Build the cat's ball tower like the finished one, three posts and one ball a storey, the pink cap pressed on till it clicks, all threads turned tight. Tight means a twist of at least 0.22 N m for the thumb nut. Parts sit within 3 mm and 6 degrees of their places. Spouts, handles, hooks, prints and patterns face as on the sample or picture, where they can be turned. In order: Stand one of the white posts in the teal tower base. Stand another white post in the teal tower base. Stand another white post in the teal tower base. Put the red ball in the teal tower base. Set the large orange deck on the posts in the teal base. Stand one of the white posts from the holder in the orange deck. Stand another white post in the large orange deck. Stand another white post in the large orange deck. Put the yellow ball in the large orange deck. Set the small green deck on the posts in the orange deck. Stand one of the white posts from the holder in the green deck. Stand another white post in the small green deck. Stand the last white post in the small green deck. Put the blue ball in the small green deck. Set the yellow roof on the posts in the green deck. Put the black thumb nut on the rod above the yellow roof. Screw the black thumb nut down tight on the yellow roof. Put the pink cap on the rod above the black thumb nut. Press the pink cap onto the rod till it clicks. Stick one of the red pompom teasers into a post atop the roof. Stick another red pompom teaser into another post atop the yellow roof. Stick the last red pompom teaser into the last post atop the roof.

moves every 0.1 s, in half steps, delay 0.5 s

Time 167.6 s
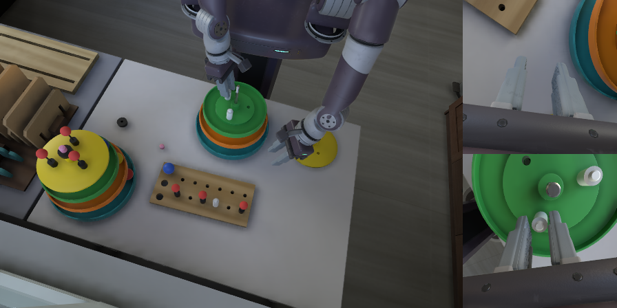C565 R506679385522597487452499412023e488559420 L540692336459591492481500598032e569579373

R444536419504474509500 L412508437
R441536419502474510500 L421514445
R444536419501474512500 L435522455
R446536418499474513500 L459528472498500501500
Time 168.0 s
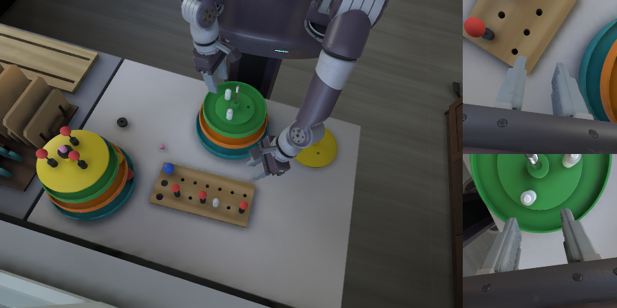C565 R497673384521597490457500410048e485554420 L523694324459591492481500598032e559585367

R445534417499474513500 L482530488
R444534415499474513500 L495520496
R445534417499474513500
R447534420499474513500
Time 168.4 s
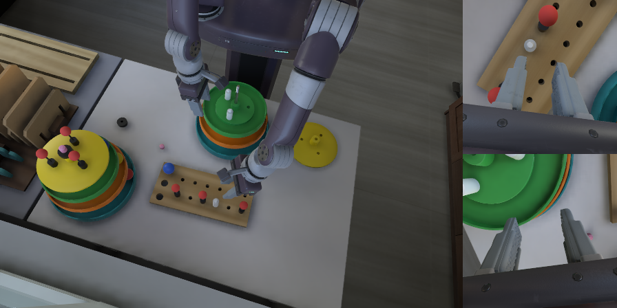C565 R485680367516599496474501404048e480561402 L505696311459591492481499598032e549597362

R450530425498476511500
R463524443497482509500
R477516463497488507500
R489506481
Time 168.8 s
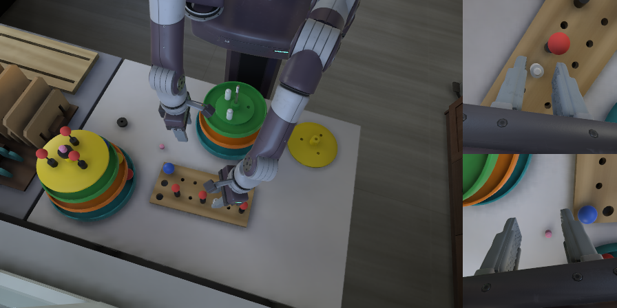C565 R473687350509600500492501400048e475572388 L499702307459591492481500598032e546606360

hold
hold
hold
L501506502
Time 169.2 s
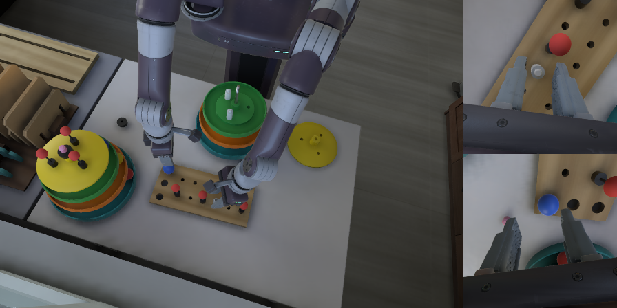C565 R463694335501600501508501400048e472583379 L499703307458591492481500598032e546606360

L501516502
L501528502
L503536501
L501534502
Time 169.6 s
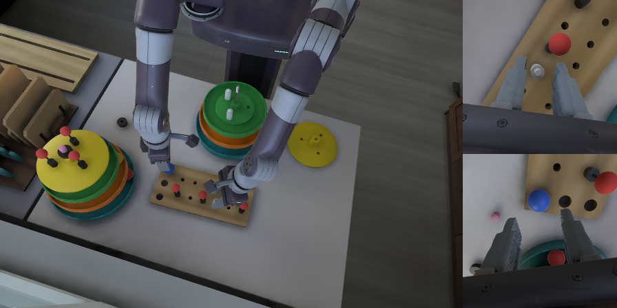C565 R462695333500600500511500401048e471585378 L499702307458591492481500598032e546606360

L501522502
L501510502
hold
hold
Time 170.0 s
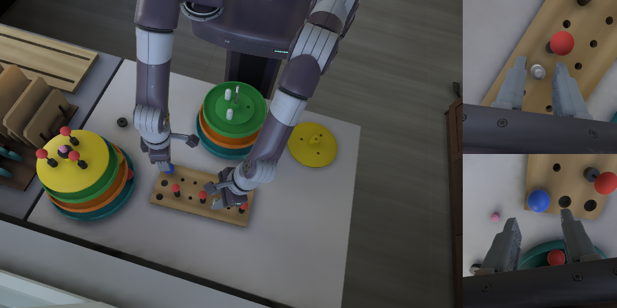C565 R462695332500600500511500401048e472585378 L499706307458591492481500598032e546608360

L501498502500500500477
hold
hold
hold
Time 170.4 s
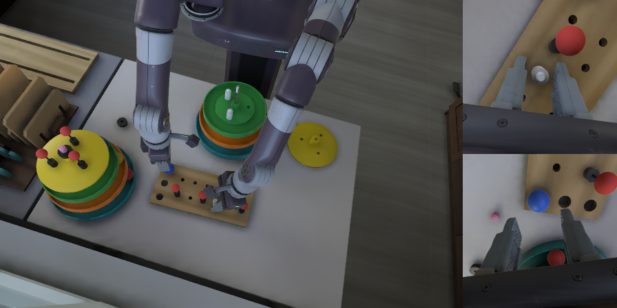C565 R462695332500600500511500401048e472585378 L499711307458591492481500598032e545613359

L502496503
L502484503
L502468503
L503440505
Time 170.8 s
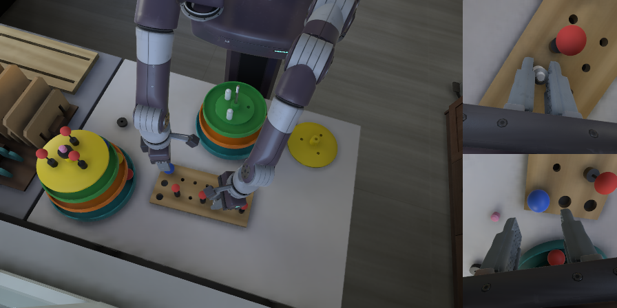C565 R462695332500600500511500401048e472585378 L499712307458591492481500598017e545613359

L507420517
L518416544
L527426571
L535436590
L538444598
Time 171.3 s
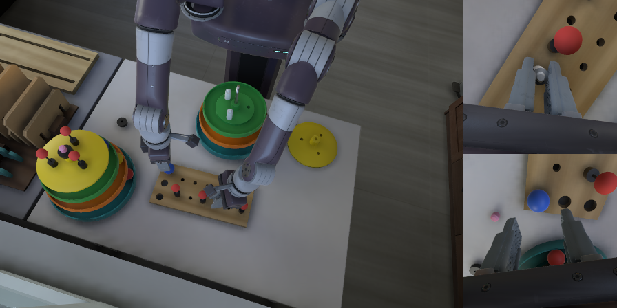C565 R462695332500600500511500401048e472585378 L499709307458591492481500598016e545610359

L541450601
L541454601
L542458602
L543460604
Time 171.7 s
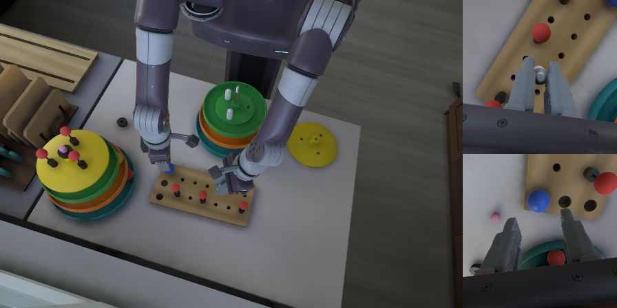C565 R462695332500600500511500401048e471585378 L502693314458590491480501598016e548592365

L542464607
L542468607
L542470607
L541474605
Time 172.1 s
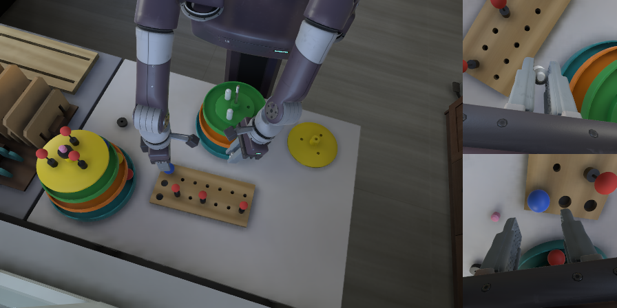C565 R462695332500600500511500401048e471585378 L510682334458590491480501598016e553575378

L536484597
L525498582
L503522554e497506514
Re499502498 L485542527e478526486
